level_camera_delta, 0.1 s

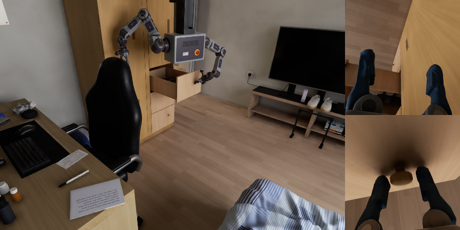R 261 731 2108, -60 57 55, 67 -1 74, 38. L -405 459 1817, 0 100 5, -76 -4 65, 72. Base. Camera 847, 1 47 88, 100 -1 0

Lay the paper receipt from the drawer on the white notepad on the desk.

R499500501500500500505 L500500500 B500500500
